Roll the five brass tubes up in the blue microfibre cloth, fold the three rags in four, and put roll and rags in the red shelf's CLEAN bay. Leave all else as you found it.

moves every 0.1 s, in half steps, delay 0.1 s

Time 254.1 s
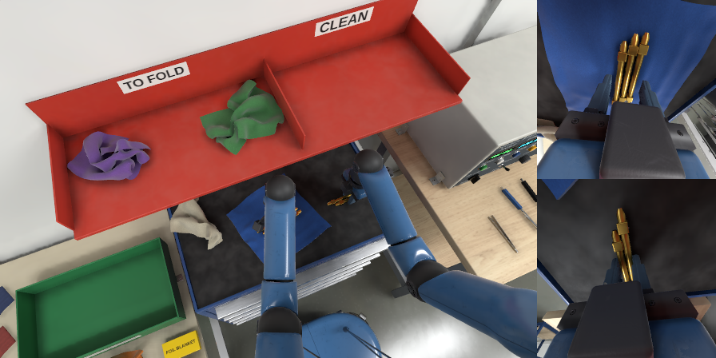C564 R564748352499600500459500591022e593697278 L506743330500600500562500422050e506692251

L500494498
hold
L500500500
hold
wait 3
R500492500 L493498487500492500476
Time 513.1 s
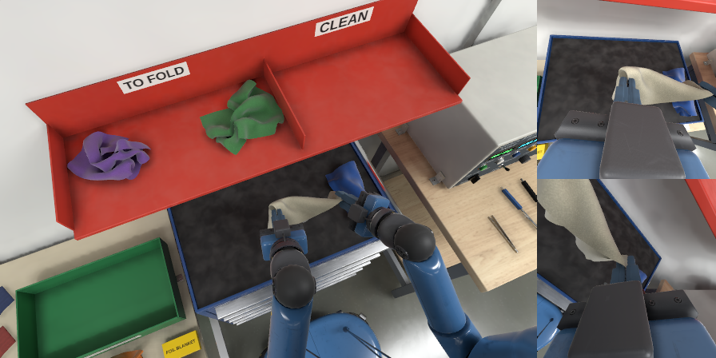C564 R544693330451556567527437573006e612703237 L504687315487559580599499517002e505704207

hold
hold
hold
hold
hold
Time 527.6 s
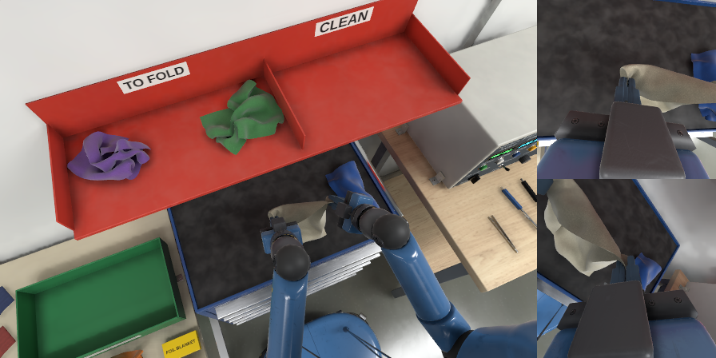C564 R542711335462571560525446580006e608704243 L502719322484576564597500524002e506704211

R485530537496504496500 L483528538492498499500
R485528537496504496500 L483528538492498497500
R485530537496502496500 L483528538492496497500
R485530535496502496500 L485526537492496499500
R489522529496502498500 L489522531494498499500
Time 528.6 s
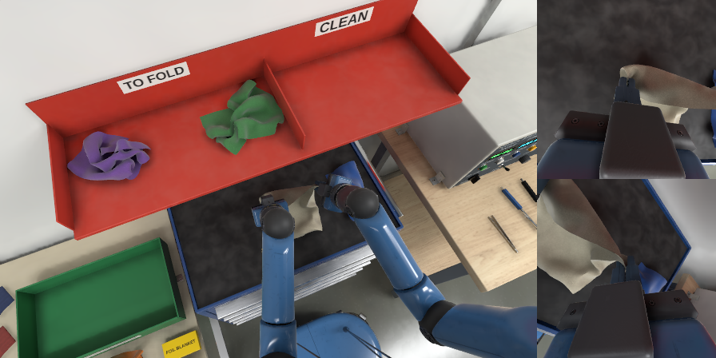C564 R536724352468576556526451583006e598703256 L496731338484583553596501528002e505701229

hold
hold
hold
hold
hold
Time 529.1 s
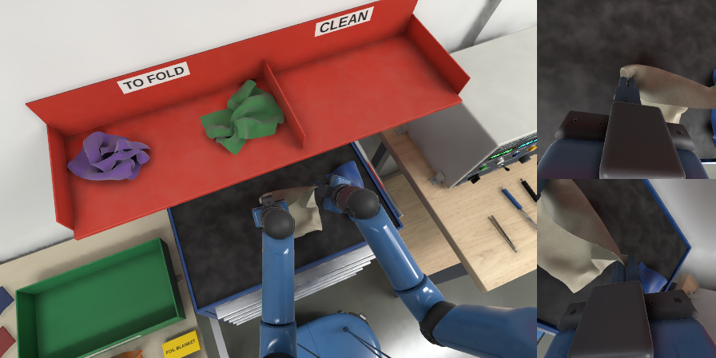C564 R536724351468576556526451583006e598703256 L496731338484583553596501528002e505701229

hold
hold
hold
hold
hold
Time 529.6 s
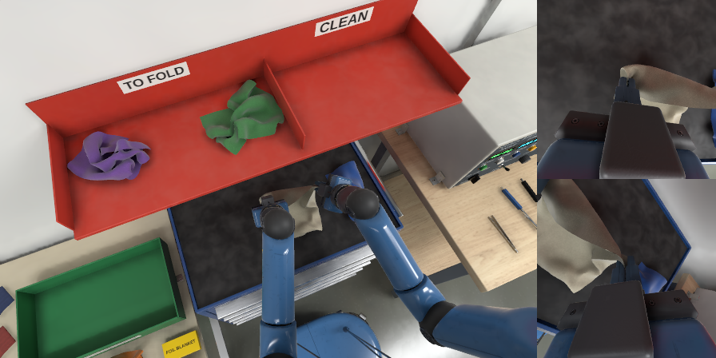C564 R536724351468576556526451583006e598703256 L496731338484583553596501528002e505701229

hold
hold
hold
hold
hold
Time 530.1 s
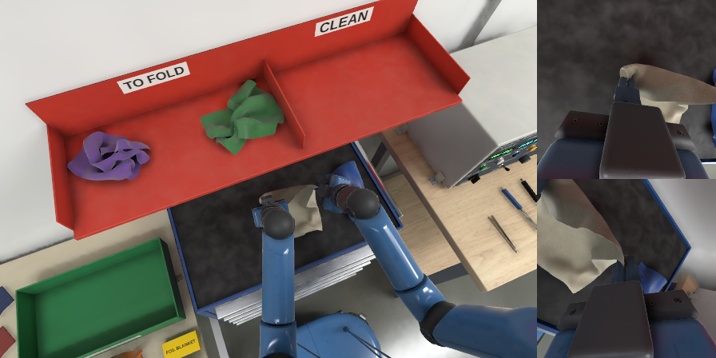C564 R536724351468576556526451583006e598703256 L496731338484583553596501528002e505701229

hold
hold
hold
hold
hold
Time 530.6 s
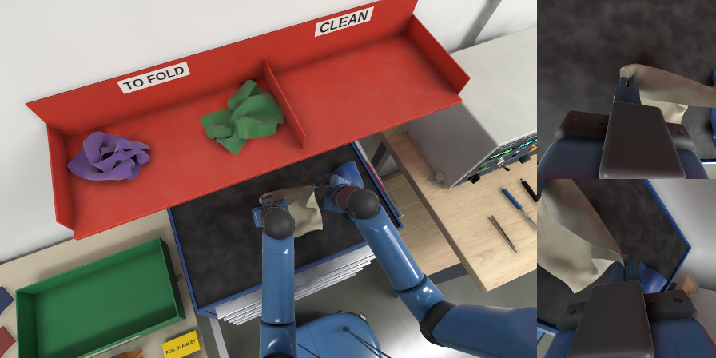C564 R536724351468576556526451583006e598703256 L496731338484583553596501528002e505701229

hold
hold
hold
hold
hold
hold
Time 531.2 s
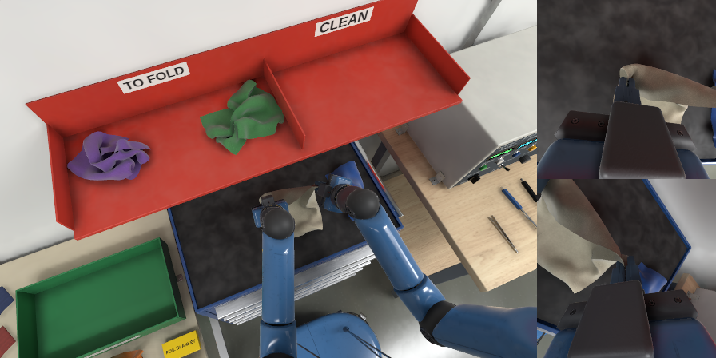C564 R536724351468576556526451583006e598703256 L496731338484583553596501528002e505701229

hold
hold
hold
hold
hold
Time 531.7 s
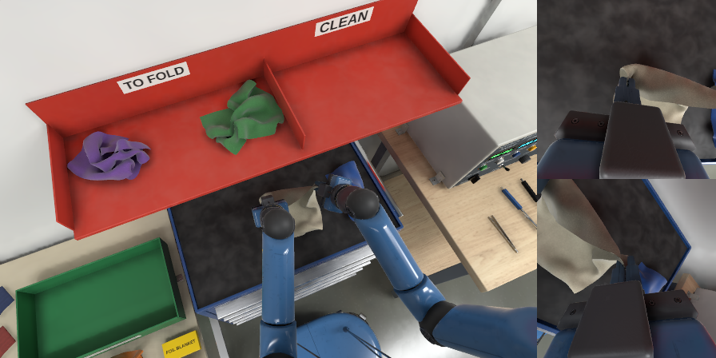C564 R536724351468576556526451583006e598703256 L496731338484583553596501528002e505701229

hold
R499506506500500498500 L499504506
R495514514498500498500 L495508512
R490520523496498498500 L492514519498498498500
R488526527494498497500 L490518523
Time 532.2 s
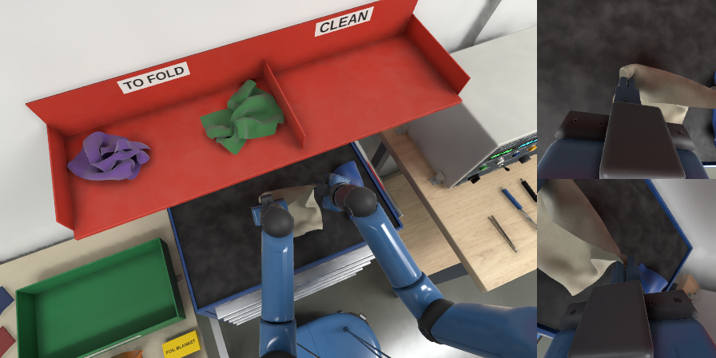C564 R535726353468577555526451583006e597703257 L495732340484583553596501528002e505701230

R489528529493500495500 L490520523498500498500
R489526529494500497500 L492518523498500498500
R488526527494500497500 L492516523496500498500
R490526527494500497500 L490516521496500498500
R489526529494500497500 L490518521
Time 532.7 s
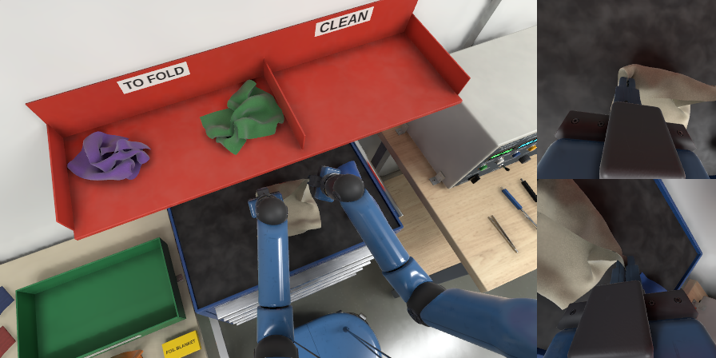C564 R531734362471582550523456587006e592701266 L492738347485585550596500528002e504698237

R489526529494500497500 L492518521498500500500
R492520523 L494514519496500498500
R493514515498500498500 L495508514
R497508506498500498500 L498504504
L500500500
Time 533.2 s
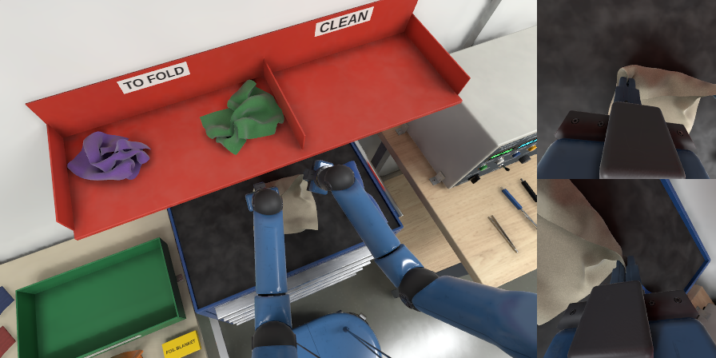C564 R529740368473585546522459588006e588698273 L490742351486587548596500528002e503696243

hold
hold
hold
hold
hold
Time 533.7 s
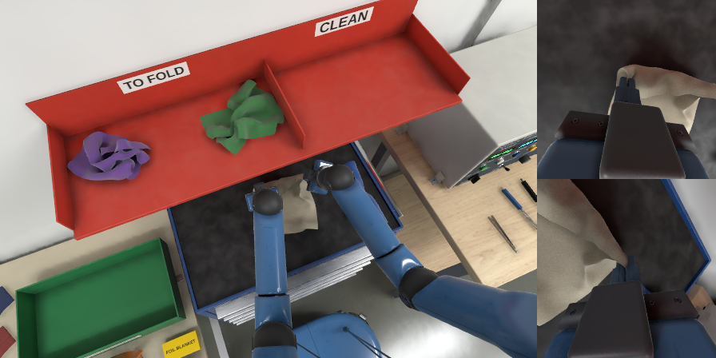C564 R529740368473585546522459588006e587698274 L490742351486587548596500528002e503696243

R500500500500500500520 L500500498500500500524
hold
R500498500
L500498500
hold
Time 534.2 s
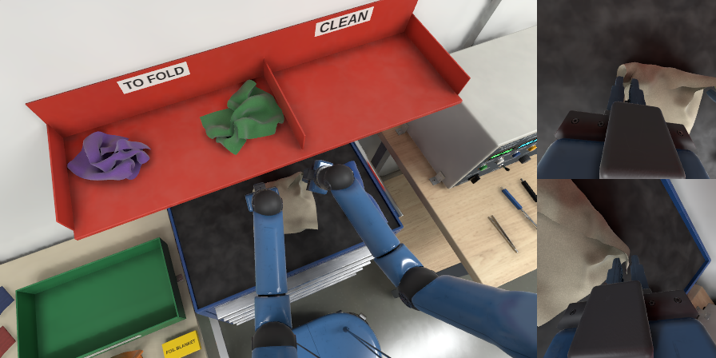C564 R529740368473585546522459588025e587698274 L490742351486587548596500528020e503696243

hold
hold
hold
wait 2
R505494506 L494492503500504500500
R509488513 L486486505500510502500
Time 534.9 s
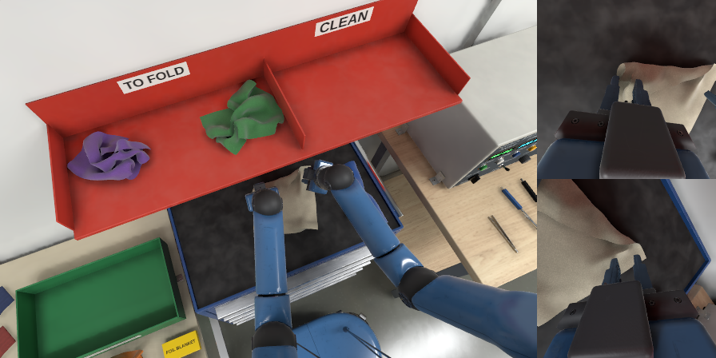C564 R529740368473585546522459588026e587698274 L490742351486587548596500528026e503696243

R514482517498498500500 L482480504500516502500
R517478513498496500500 L482478498500522500500
R518478502498494500500 L481476492500526500500
R518480494498492498500 L483476485500530500500
R517480492498490498500 L484478481500530500500
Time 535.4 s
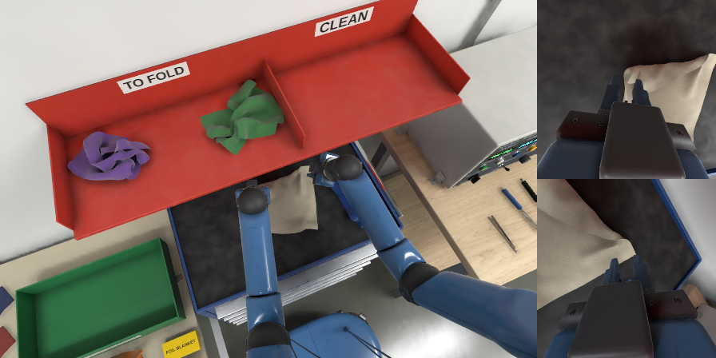C564 R533735371472585544519460590026e588697276 L485736351496586550600500509026e500696243

R517480492498490498500 L484480481500528500500
R513484493498492498500 L487482487500524500500
R510490495498494498500 L491486491500518500500
R506494499498496500500 L495492494
hold
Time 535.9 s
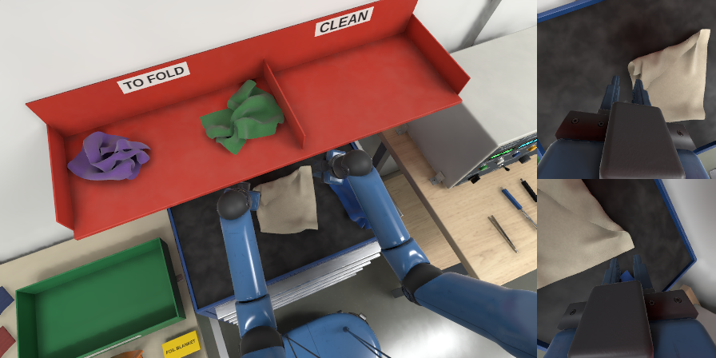C564 R537731369470587540511462592026e590698276 L482731347507586550599500486026e496696242

R500500500500500500500
R500500498
R500500496500500500503 L500500500500502500503
R499500492498500502500 L502502496500508500500
R499500486494500503500 L505502491500514500500
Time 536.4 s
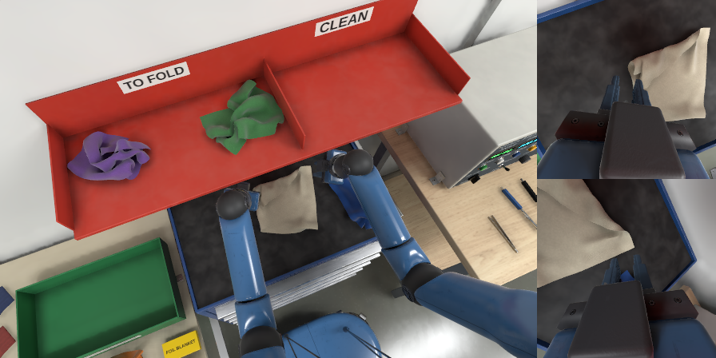C564 R537730369469587539511462592026e590698276 L482731347507586550599500485026e496696242

R498502478492500505500 L507504487498522500495
R496502474491500507503 L509504485498530500500
R497502470489498507495 L509504485500532500500
R497502470488498505500 L509504483500532500500
R495504470490500505500 L509504483500532500500
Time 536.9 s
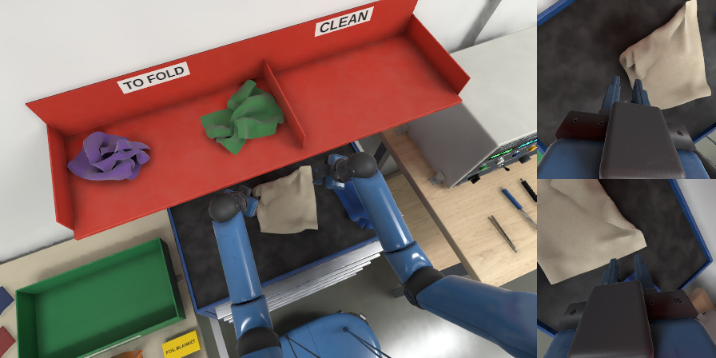C564 R536731362465588532512471595029e591698274 L484732343519587546592500461024e495696241

R495504470491500507505 L509504483500532500500
R498504472489498507500 L509506483500530500500
R498502472489498507500 L509506483500530500500
R495502470489500507500 L509504483498532500500
R495504468488500505500 L509504485498532500500
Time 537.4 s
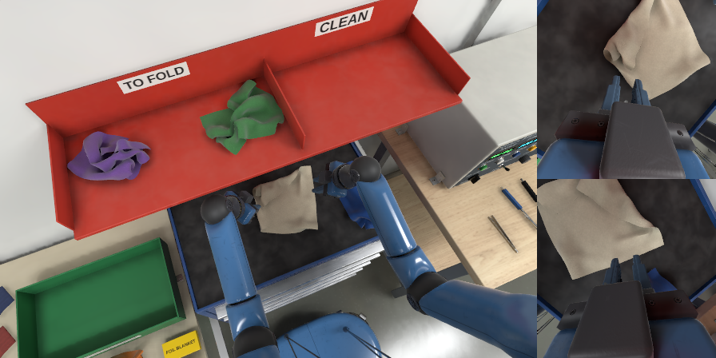C564 R535732354459588522513481597024e593700272 L486734339532587538576500435024e493696241

R495506470490496503500 L511506485500532500500
R497508470492492501500 L511508485498532502500
R497510468494490501500 L513508487498530502500
R497512466494490501500 L513508487498530502500
R497512466492490499500 L513508487498532504500
